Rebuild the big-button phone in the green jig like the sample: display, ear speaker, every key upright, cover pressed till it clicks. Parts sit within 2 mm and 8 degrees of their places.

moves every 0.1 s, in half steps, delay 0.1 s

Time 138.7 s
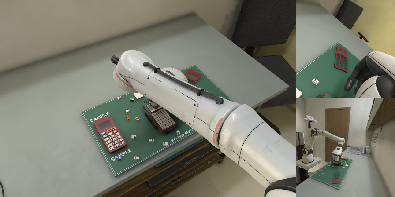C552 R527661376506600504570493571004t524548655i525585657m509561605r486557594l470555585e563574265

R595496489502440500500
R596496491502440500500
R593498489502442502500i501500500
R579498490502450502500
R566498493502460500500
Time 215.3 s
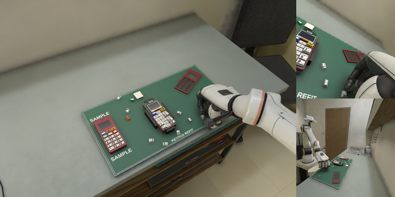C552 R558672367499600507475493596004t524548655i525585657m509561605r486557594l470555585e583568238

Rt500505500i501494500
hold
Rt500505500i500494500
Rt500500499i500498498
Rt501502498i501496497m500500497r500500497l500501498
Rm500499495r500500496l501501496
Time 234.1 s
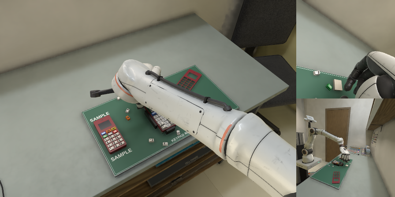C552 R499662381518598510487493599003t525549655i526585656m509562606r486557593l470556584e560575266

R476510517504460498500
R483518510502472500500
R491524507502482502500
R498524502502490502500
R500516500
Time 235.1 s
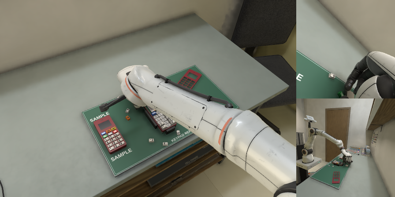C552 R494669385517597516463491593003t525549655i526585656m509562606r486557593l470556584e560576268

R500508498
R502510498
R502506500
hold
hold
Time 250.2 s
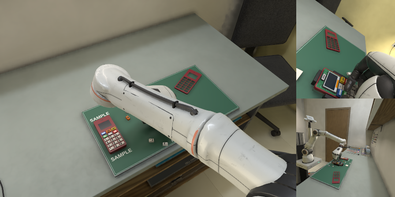C552 R514666362507600503590492542000t524551654i526582657m509562596r486559585l469557577e552579270

Rt500501500i500498499
Rt499500500i499500500m500500501r500500501
Rt500499500i500501500
Rt500498500i500502500
hold
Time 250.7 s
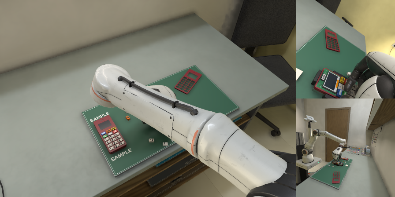C552 R514666362507600503590492542000t524551654i525583657m509562596r486559586l469557577e552579270

hold
hold
hold
hold
hold
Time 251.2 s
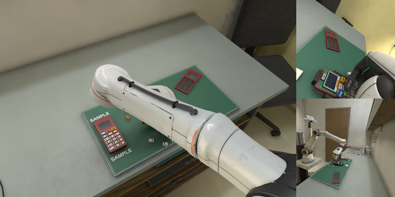C552 R514666362507600503590492542003t524549654i525584657m509562596r486559586l469557577e552579270

hold
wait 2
R502488498
R504476498
R506476497500496502500m500500503r500499503l500500502
R510486495500490500500m500498505r500498504l500500504
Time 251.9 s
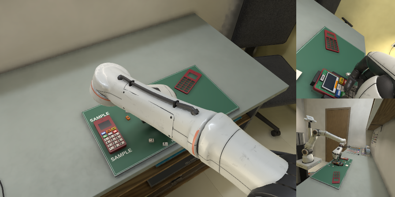C552 R515663362507600503590492542003t524549654i525584657m509562596r486559586l469557577e553578268

R517494490500478500500m500498505r500498504
R525496485500468500500m499499504r500500503
R534496481500456500500m499500503r500500503l500500502
R540496476500448500500m500501503l500500502
R542498474502446502500r499500503
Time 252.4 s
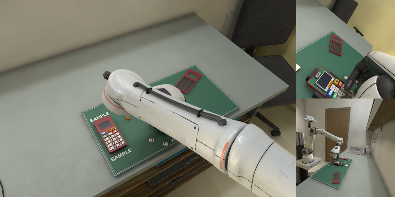C552 R520662358506600504574493567002t524549654i525585657m509560603r486557592l469557582e566571256

R542498476502446502500m500501502l501499501
R542498476502446500500l501499501
R542498476500446500500l501499501
R534502479500454502500l501499501
R528508483502462502500
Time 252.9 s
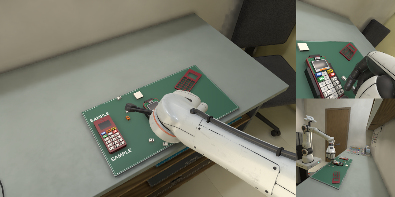C552 R531663352503600506532493594003t524549654i525585657m509561605r486557594l470556584e584568236

R521518488502474500500
R515526492500484500500
R508524497500490500500
R504516498
R502508498
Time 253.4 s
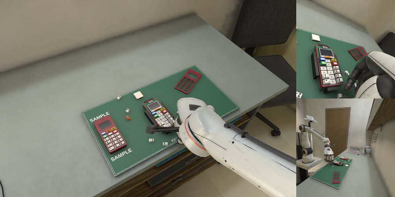C552 R534668350502600507513493599003t524549654i525585657m509561605r486557594l470556584e587568232

hold
hold
hold
R502502500
R502506500
R500510500
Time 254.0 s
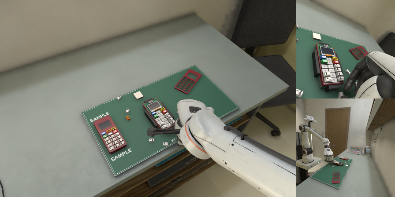C552 R535670350502600507513493599003t524549654i525585657m509561605r486557594l470556584e587568232

R500512500
R500510500
hold
R502500500
R502500500
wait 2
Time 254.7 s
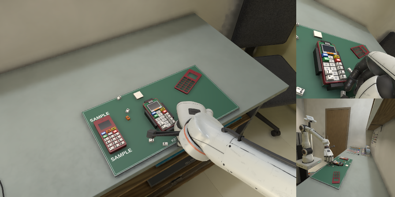C552 R535672350502600507513493599003t524549654i525585657m509561605r486557594l470556584e587568233

Rt500505501i500494500
hold
Rt500504500i500494499
Rt501501498i501498498r500500499
Rt501502498i501497498m500500497r500501496l500501497
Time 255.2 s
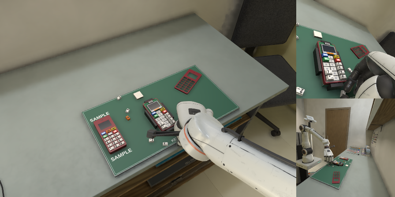C552 R535672350502600507513492599000t524551655i525582658m509561605r486557594l470556584e587568233

Rm500500495r500500496
Rr500500496l501500496
Rm500500495r500500496l501501497
Rr500501496l500501497
Rm500501497r500501497l500501498
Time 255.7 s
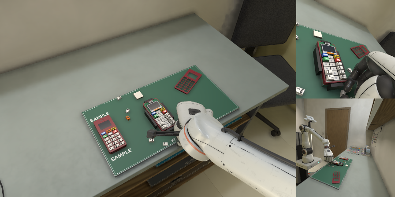C552 R535672350502600507513493599000t525551655i526581657m509561598r486557588l470557579e587568233

hold
R500492500m500501498r500502498l501500499
R500482500
R502470500
R502462500
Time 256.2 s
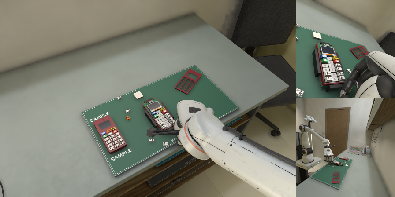C552 R535668350502600507513492599000t525551655i526581657m509563595r486559585l470558577e587568232

R500460500500502500500
R498464500500506500500
R494474503498516500500
R490486505498528500500
R485498508500538500500
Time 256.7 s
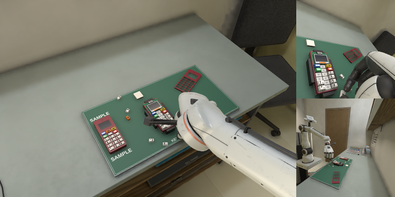C552 R534660350502600507525493596000t525551655i526581657m509563595r486559585l470558577e587568233

R481502510500548500500
R479502510500554500500
R477502512498556498500
R479502512498556498500
R479502512498556498500
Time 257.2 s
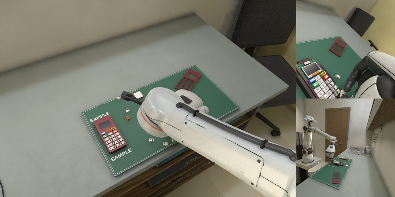C552 R528660353505600506568493573000t525551655i526581657m509563595r486559585l470558577e573569249

R481502510500552500500
R481502510498544500500
R489506507498534498500
R494512505498522498500
R496516502500514500500
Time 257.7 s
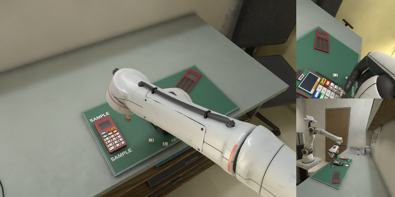C552 R524661355507600503590492544000t525551655i526581657m509563595r486559585l470558577e561574261

R500516502
R502512500500502500500
R502504500
hold
hold
hold
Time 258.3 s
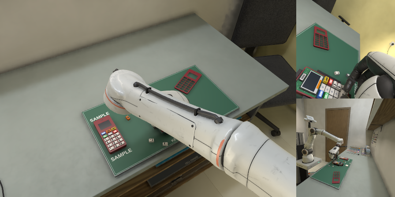C552 R523664356507600503591492541000t525551655i526581657m509563595r486559585l470558577e559575263

R502500500
R502502500
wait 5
R504500498
hold
hold
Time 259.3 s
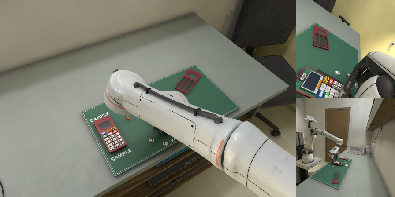C552 R524665355507600503591492541000t525551655i526581657m509563595r486559585l470558577e560575263

hold
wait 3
Rt500502499i500498499
Rt500501500i500499500
Rt500499500i500501500
Rt500498500i500502500
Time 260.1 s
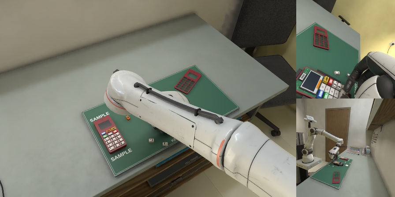C552 R524665355507600503591492541000t525551655i526582657m509563595r486559585l470558577e560575263

Rt500497500i500503500
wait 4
Rt500499501
hold
Rt500498501
hold
hold
R500500502
R498500504t500499500
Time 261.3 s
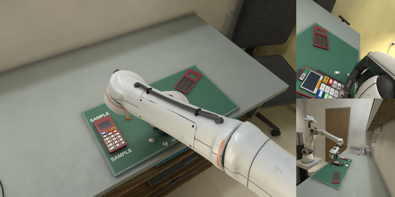C552 R524665356507600503591492541005t525548655i526584657m509563595r486559585l470558577e559575263

hold
hold
hold
R500498500
hold
hold
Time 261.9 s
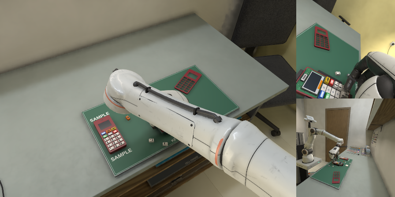C552 R523665356507600503591492541005t525548654i526584657m509563595r486559585l470558577e559575264

Rt501500500
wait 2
R500500496t500501501
R497500494
R495498494
R495498494t499499501
R498500496
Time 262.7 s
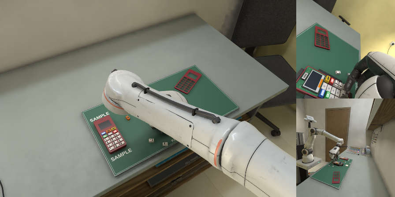C552 R522664355507600503591492541003t525549655i526584657m509563595r486559585l470558577e559575263

Rt499499500
R502494498
R504492500
R508494503m500500502r500499502l500499502
R513500507t500501500m500499506r500500503l500498503
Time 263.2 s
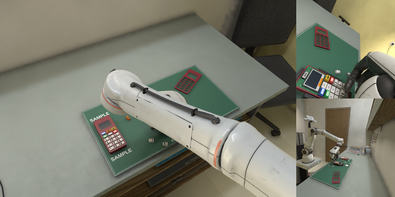C552 R522664355507600503591492541004t524548655i526584657m509563595r486559585l470558577e559575263

Rm500499507r500501504l500498505
Rm500499505r500500503l501499504
Rm500500503r500500503
Rm500500503r500500503l501500502
R504496500t500499500r500499502l500500502
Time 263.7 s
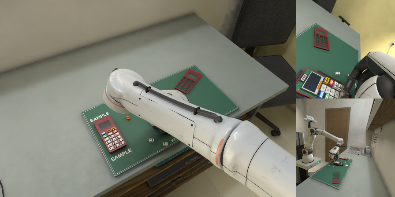C552 R523664356507600503591492541003t525549655i526585657m509561604r486559591l470555583e559575263

R504488500r500499502
R502478500
R504478500500496500500r500499501
R508486499498488500500i499501499
R514494503500476500500
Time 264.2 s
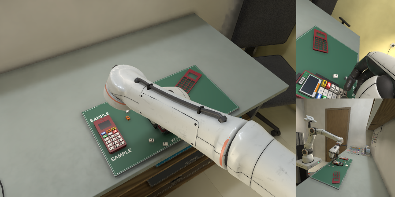C552 R524660356507600503589493544004t525548655i526585657m509561605r486557593l470555585e561574262

R519496504500466500500
R527496505500454500500
R531498507500444502500
R533498507502440502500
R531496507502440502500
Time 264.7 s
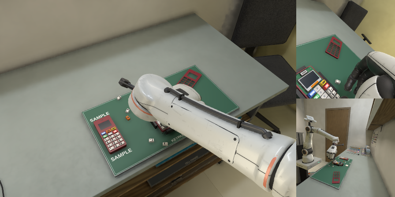C552 R530660358505600505561493579004t525548655i525585656m509561605r486557594l470555585e574569250

R533496509502440502500
R533498509502440502500
R533498509502440502500
R529498507502444502500
R527496507502452502500
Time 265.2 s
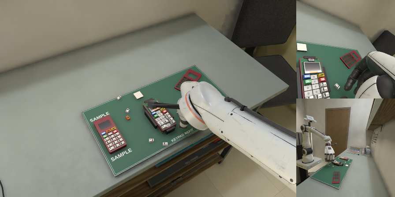C552 R538661361502600505510494599004t525548655i525585656m509561605r486557594l470555585e584568236

R523496508502460502500
R519496506502464502500
R517502506502468502500
R517514506502470502500
R517524506500472502500
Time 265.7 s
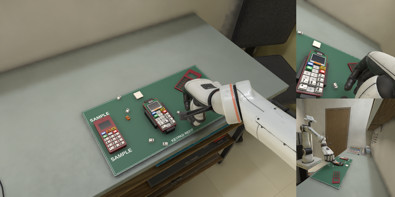C552 R543662363500600506473494596004t525548655i525585656m509561605r486557594l470555585e584568233

R515530505500476502500
R513530505502482502500
R508526501502490502500
R504518500500494502500
R502510500
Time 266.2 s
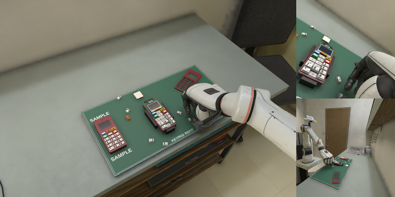C552 R545669363498600506461493592004t525548655i525585656m509561605r486557594l470555585e583568237

hold
R500500498
hold
hold
R500500500
R500502500
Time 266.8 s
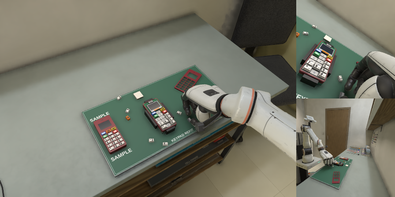C552 R545670363498600506462493592004t525548655i525585656m509561605r486557594l470555585e583568237

R500508500
R500510500
R500508498
R500504498
hold
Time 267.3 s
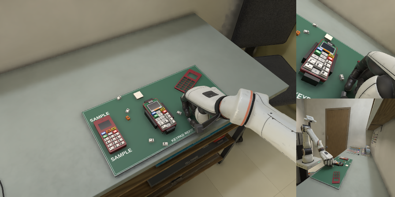C552 R545672363498600506462493592004t525548655i525585656m509561605r486557594l470555585e583568238

R502500500
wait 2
Rt500502500i500499501
Rt500505500i501496501
Ri501495500
Rt500504500i501494500
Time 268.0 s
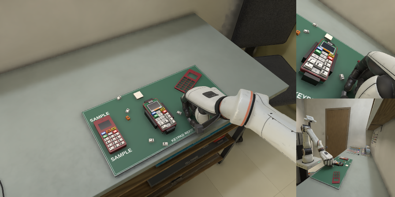C552 R545672363497600506462493592000t525552655i526583657m509561605r486557594l470555585e583568238

Rt500500499i500498499
Rt500502498i500497498m500500498r500500498l501501498
Rm500500496r500500496l501501496
Rt500504498i500496498m500500495r500500496
Rm500500495r500500496l500500496
